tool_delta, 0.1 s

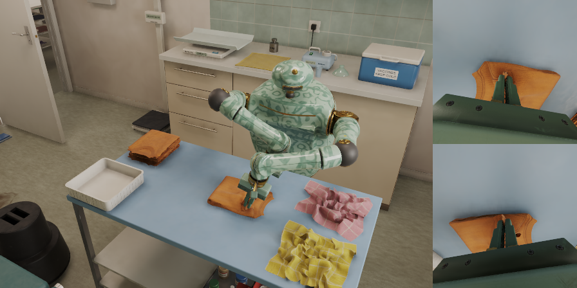R 172 958 1239, -27 96 -1, 85 24 -47, 4. L 105 957 1114, -22 97 12, -87 -25 43, 4. Base. Camera 1001, -1 52 85, 100 2 0

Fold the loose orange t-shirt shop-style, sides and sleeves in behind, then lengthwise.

R497501500506500499502 L503500500494500499501 B500500500
